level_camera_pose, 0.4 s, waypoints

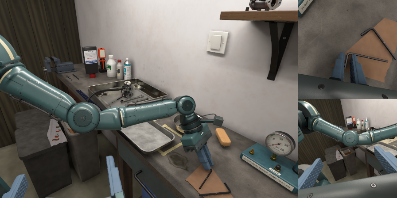R -111 210 182, -30 7 95, 95 -2 30, 110. L 204 425 427, 42 84 -34, -64 0 -77, 13. Camera 445, 1 42 91, 100 -3 0
R472552296470507595595498530110 L551606357542584466436500423013

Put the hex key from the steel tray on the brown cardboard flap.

L550596357
